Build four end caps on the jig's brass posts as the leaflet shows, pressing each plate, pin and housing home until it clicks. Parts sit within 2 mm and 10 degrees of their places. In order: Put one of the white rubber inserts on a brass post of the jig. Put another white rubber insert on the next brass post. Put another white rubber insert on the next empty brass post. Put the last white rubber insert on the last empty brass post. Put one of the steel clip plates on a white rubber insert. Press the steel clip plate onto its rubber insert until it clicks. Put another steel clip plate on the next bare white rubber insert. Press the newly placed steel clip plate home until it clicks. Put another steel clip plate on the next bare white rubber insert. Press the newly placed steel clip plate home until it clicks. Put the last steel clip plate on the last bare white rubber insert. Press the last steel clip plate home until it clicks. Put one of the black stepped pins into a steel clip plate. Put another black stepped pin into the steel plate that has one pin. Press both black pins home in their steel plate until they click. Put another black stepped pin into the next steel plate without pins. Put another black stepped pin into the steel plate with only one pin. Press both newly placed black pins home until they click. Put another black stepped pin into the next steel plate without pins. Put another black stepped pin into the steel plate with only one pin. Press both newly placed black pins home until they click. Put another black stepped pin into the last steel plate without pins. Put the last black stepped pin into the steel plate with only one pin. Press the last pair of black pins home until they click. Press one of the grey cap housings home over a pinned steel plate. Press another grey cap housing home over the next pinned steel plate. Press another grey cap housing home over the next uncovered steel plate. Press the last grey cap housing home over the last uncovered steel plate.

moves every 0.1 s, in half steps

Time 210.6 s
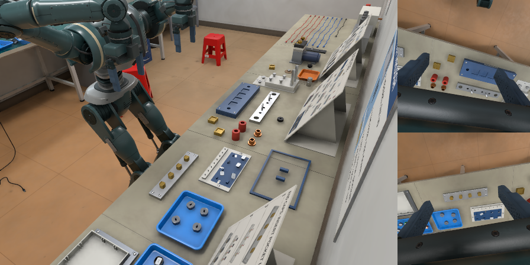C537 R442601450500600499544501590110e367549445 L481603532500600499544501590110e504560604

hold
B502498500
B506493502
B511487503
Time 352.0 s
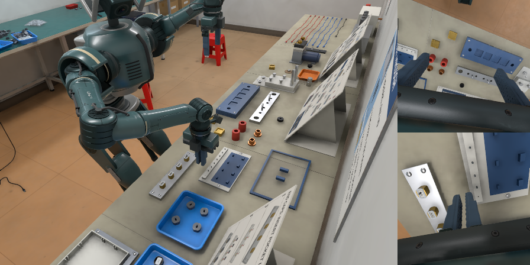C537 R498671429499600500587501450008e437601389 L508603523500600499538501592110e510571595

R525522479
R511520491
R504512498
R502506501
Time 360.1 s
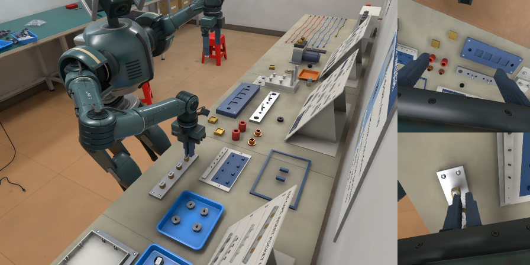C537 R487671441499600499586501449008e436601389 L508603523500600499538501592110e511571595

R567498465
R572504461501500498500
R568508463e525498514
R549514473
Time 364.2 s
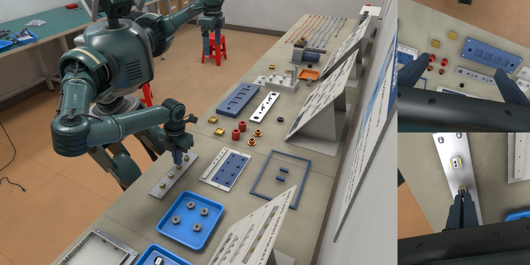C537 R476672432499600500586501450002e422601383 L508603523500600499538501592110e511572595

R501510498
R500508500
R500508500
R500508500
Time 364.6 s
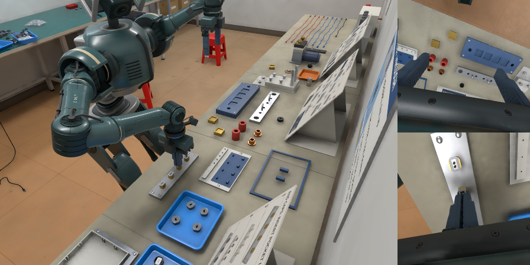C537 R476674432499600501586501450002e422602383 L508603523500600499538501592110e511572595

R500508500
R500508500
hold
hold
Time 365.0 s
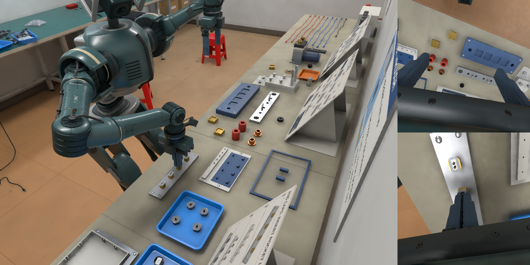C537 R476675432499600500586501450002e422602383 L508603523500600499538501592110e511572595

R498504499
R498502499
hold
R500502500500500500510
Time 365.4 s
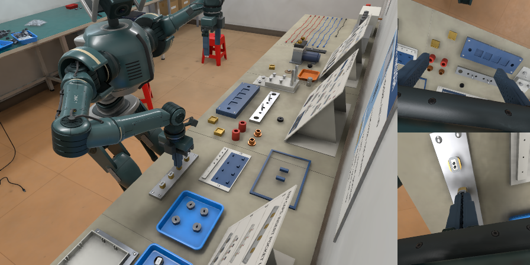C537 R476674432499600501586501450002e422602383 L508604523500600499538501592110e511572595

R500502500500500500507
hold
hold
hold
hold
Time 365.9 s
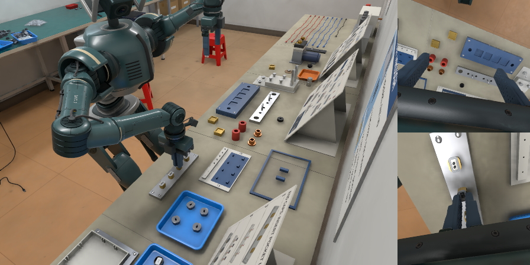C537 R476675432499600501586501450008e422602383 L508603523500600499538501592110e511572595

R500492500
R503486500
R519482503
R540482505
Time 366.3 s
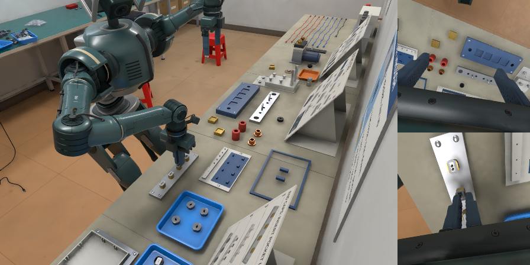C537 R479672432499600501586501449008e423601384 L508603523500600499538501592110e511572595

R569488508
R592494512
R601502514497500500500
R595506515
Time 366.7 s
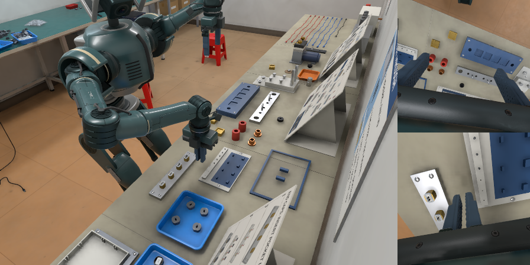C537 R499671434499600500586501449008e438601390 L508603523500600499538501592110e511572595

R572514511
R545522506501498498500
R520520501
R504514501e505500504
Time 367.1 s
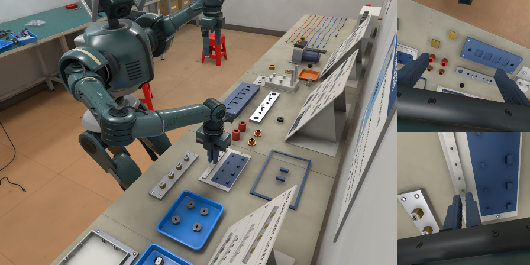C537 R507675436499600500587501450008e446604395 L508603523500600499538501592110e511572595

R500508500
hold
hold
hold
hold
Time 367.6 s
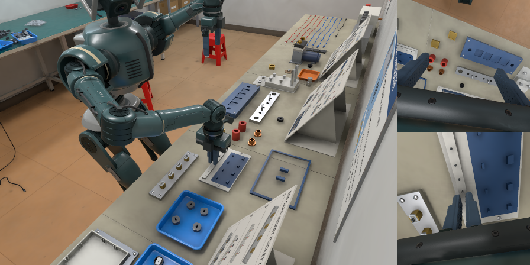C537 R507675436499600500587501450008e447603395 L508604523500600499538501592110e511571596

R500506500
R500514500498502499500
R500514500
R502510501
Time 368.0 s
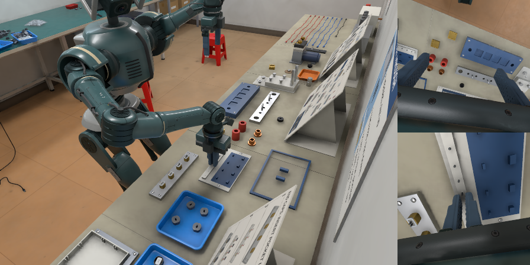C537 R507678435500600499586500449008e447604395 L508603523500600499538501592110e511571596

hold
hold
hold
R500500500500500500497
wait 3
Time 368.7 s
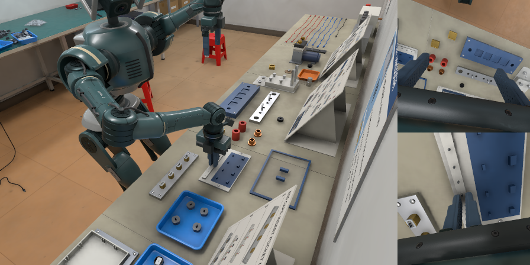C537 R507678436500600499586500449004e447604395 L508603523500600499538501592110e511571596

hold
hold
hold
hold
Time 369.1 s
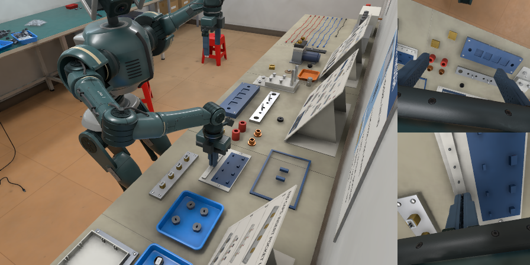C537 R507678436500600499586500449003e447604395 L508603523500600499538501592110e511571596

R500492500500500500496
R498482499
R487472497
R468466494500500500508
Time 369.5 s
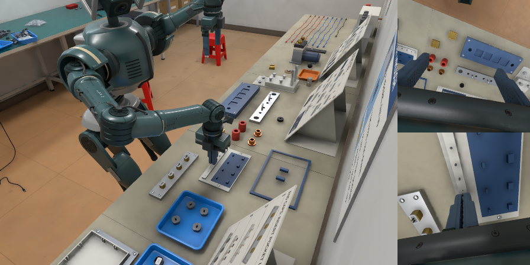C537 R506675435500600499586500449002e446603394 L508604523500600499538501592110e511571596

R438472490
R411484485
R396492480500500503508
R399496480
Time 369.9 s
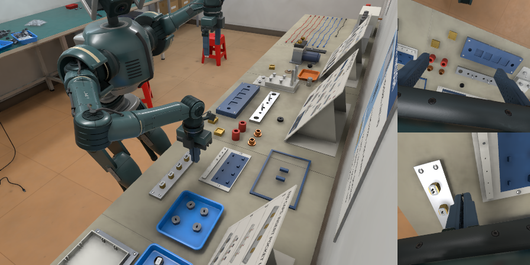C537 R489670432500600499586500450003e431600387 L508603523500600499538501592110e511571596

R418502486502500501500
R442504491
R470508495
R491510498
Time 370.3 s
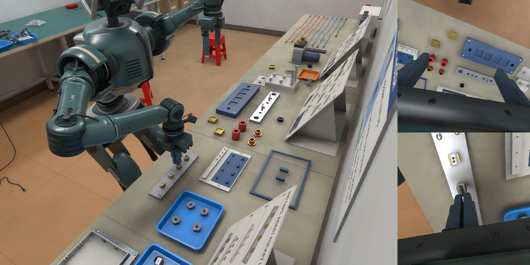C537 R475671430500600500586500449003e419601383 L508603523500600499538501592110e511571596

hold
R500502500
hold
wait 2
R500506500500500500492
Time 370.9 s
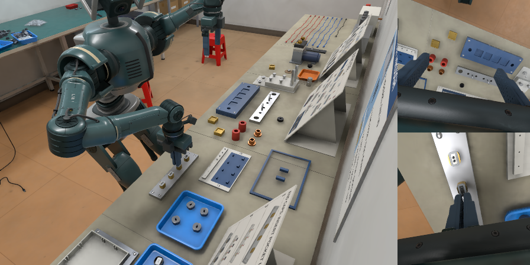C537 R475671430500600500586500450003e419601383 L508603523500600499538501592110e511571596

R500510500499500502500
R500510500
R500508500
R500508500
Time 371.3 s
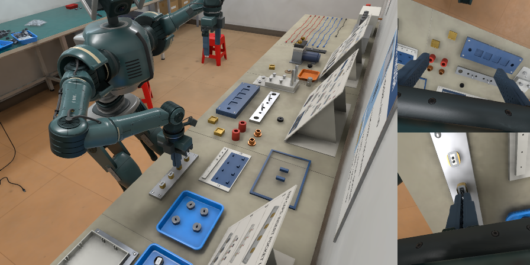C537 R475673430499600500586501450002e420602383 L508603523500600499538501592110e511571596

R500508500
R500510500
R500508500
hold
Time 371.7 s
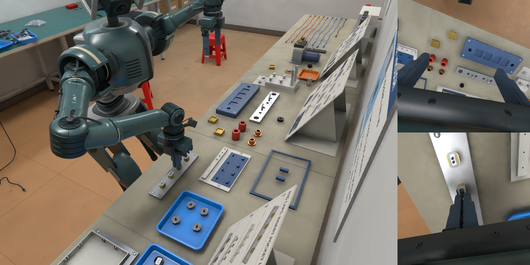C537 R475674430499600500586501450002e420602383 L508603523500600499538501592110e511571596

hold
R500504500
R500502500
hold
R500502500500500500510
R500502500500500500507
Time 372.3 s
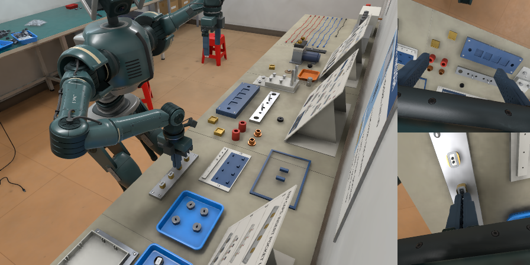C537 R475675430499600500586501450005e420602383 L508604523500600499538501592110e511571596

hold
hold
hold
hold
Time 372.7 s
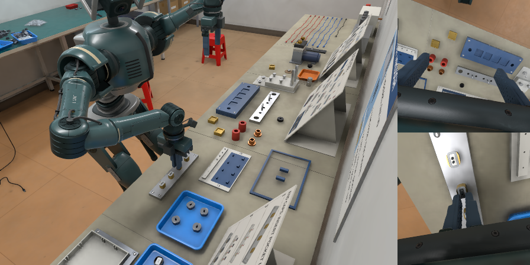C537 R475675430499600500586501450008e420603383 L508603523500600499538501592110e511571596

R500492500e503488500
R502486501e503488500
R505488510
R508496515
